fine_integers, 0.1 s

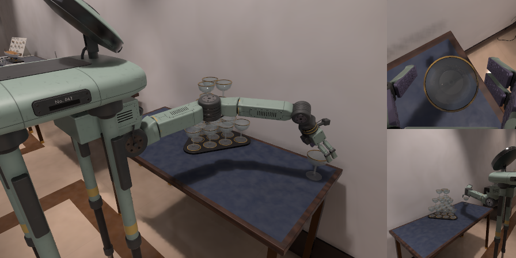R 868 -483 129, 49 -29 -82, -51 -86 0, 106. Base. Camera -186 -748 714, 64 63 -44, 69 -72 -3
86783,-48291,12858,27567,-7511,8673,10577,0,0,0

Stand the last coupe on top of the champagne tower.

86827,-48303,10463,27564,-7520,8683,10578,2,1,0
